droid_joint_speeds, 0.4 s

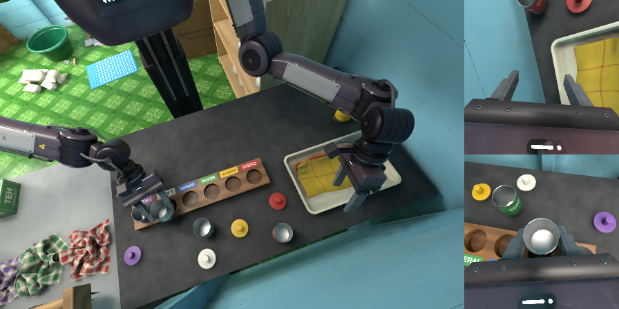R joints 42 61 -93 115 2 -47 82, 459 -181 95, 65 11 -76, 17 -99 1, 51. L joints 32 0 34 66 -58 -80 -89, 632 288 144, 35 -29 -89, -82 37 -44, 75. Torso joints 816. Base. Camera 654 14 693, -41 10 -91, 40 91 -8

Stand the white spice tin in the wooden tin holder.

[-0.02, 0.00, -0.18, 0.04, 0.25, 0.01, -0.18, 0.63, 0.00, 0.00, -0.01, -0.01, 0.01, 0.01, 0.00, 0.32, 0.001, 0.000, 0.000, 0.000]
